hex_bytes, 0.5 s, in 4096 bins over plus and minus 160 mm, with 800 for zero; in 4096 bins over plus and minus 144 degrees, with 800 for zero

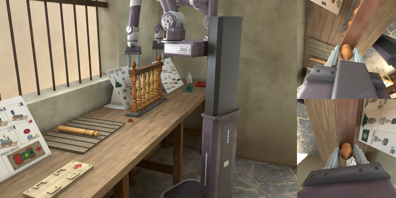R 80 234 2050, 1 100 1, -97 0 24, 45. L -97 233 1682, 0 100 0, 99 0 -16, 45. Base. Camera 1378, 0 26 97, 100 1 0

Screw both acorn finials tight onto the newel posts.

8018087F97FF80847A8527FF80B7FC80080347985D800800800
